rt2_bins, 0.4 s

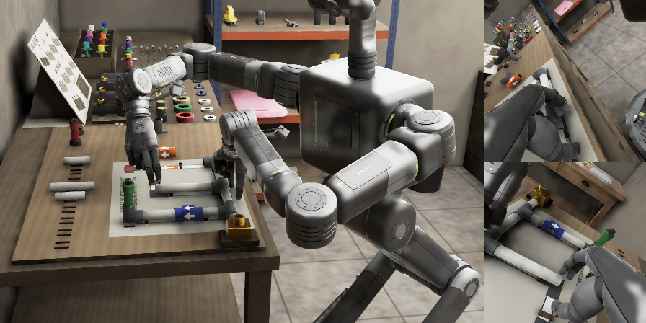R 418 -287 923, -14 7 -99, 45 90 0, 42, tips 14 18 124, 23 75 125, 6 75 125, -10 40 66, -22 39 59. L 265 -152 897, 0 0 -100, 43 90 0, 52, tips 14 -13 124, 24 -80 126, 7 -80 125, -10 -40 66, -22 -39 59. Base. Camera 1094 1047 1571, -53 -76 -38, -82 57 2

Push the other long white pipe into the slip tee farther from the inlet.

0 137 119 110 131 134 129 143 128 128 128 128 128 128 128 128 128 128 128 128 128 128 128 128 128 128 128 128 128 117 128 128 128 128 128 128 128 128 128 128 128 128 128 128 128 128 128 128
